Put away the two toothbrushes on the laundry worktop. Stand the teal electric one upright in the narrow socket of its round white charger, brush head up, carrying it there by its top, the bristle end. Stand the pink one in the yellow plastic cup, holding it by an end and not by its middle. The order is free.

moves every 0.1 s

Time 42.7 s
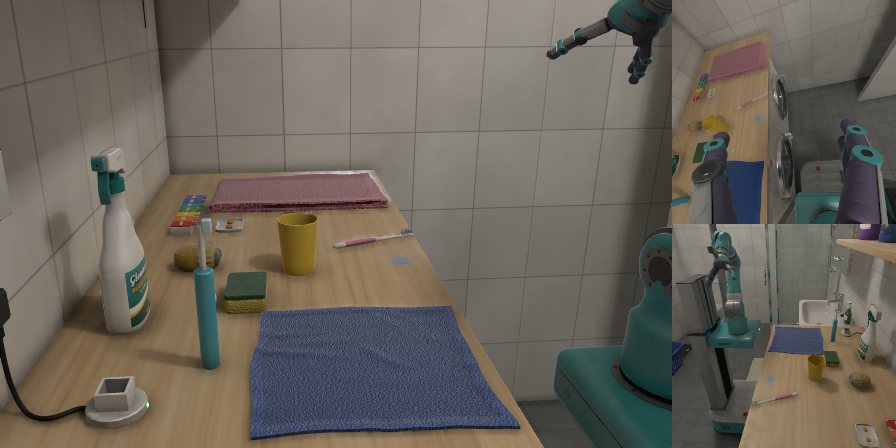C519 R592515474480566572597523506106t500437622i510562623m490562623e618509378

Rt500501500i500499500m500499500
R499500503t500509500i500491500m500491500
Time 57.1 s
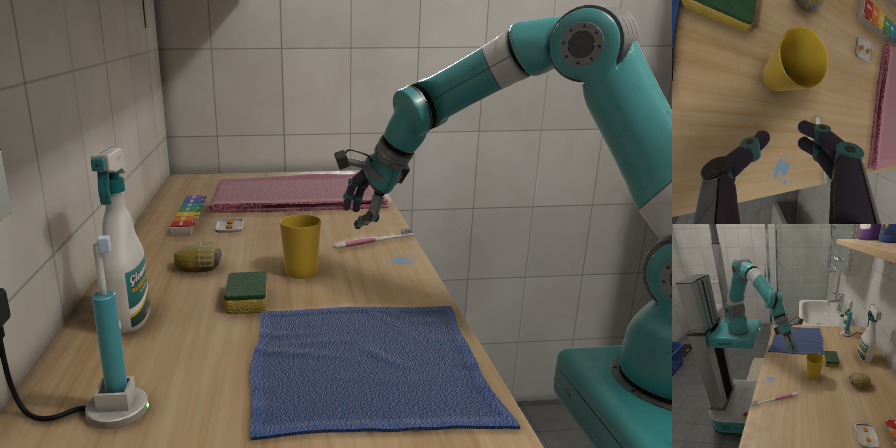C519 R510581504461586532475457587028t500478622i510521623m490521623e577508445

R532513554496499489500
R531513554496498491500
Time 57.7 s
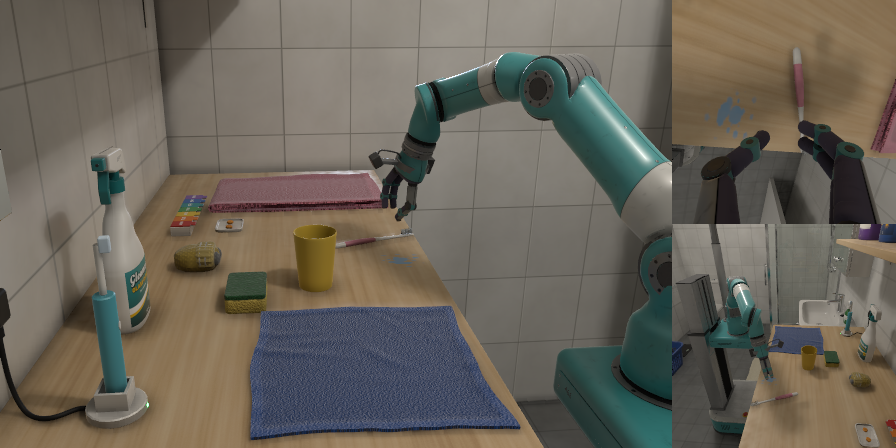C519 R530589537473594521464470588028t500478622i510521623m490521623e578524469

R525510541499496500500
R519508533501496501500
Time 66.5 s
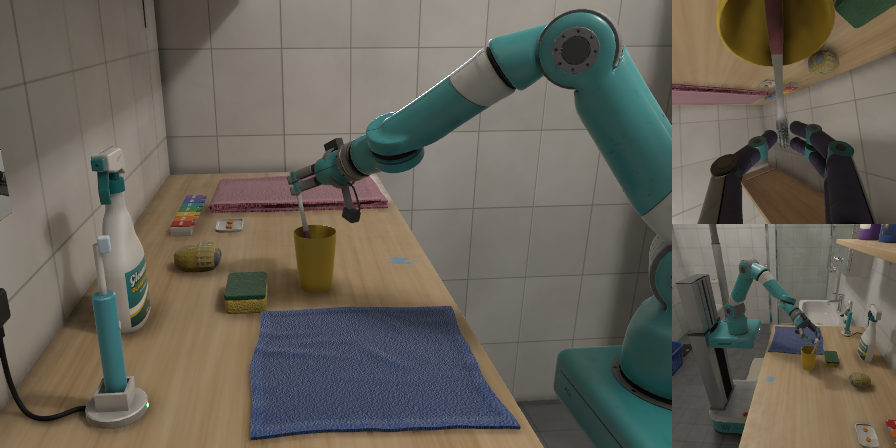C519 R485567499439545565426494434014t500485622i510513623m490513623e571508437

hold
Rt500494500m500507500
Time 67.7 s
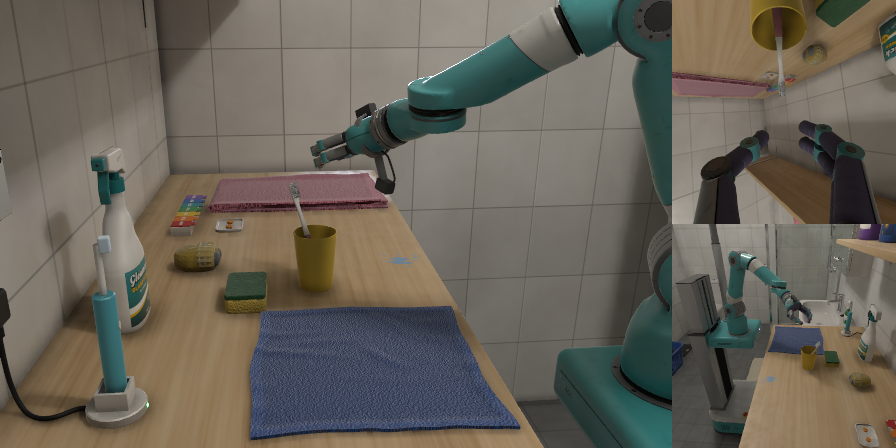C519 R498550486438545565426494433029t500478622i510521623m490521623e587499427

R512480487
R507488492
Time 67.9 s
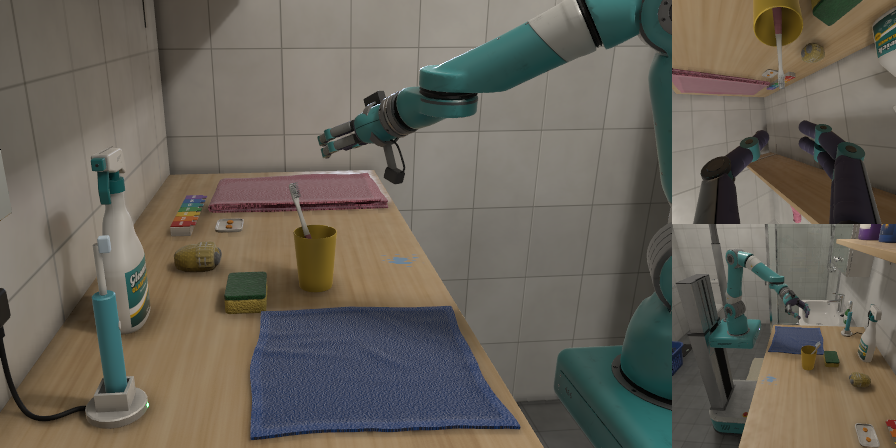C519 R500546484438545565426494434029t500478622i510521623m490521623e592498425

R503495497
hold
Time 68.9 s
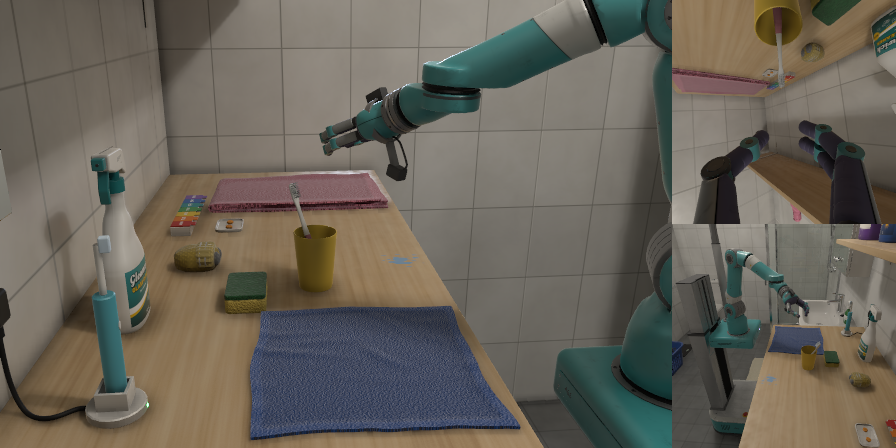C519 R500546483439545565425494434029t500478622i510521623m490521623e593498424

done
